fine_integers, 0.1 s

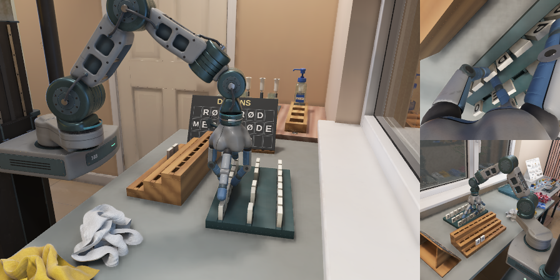R 594 -34 61, 0 0 -100, 100 3 0, 6, tips 0 -12 158, 126 0 136, 0 13 159, -126 0 136. Base. Camera 718 -806 449, -21 92 -33, 97 23 1
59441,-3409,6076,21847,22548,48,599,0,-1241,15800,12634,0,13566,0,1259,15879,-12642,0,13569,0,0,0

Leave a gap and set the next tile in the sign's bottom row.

59432,-3410,6044,21848,22549,43,0,0,-576,15360,12650,0,13549,0,462,15405,-12656,0,13554,2,0,4
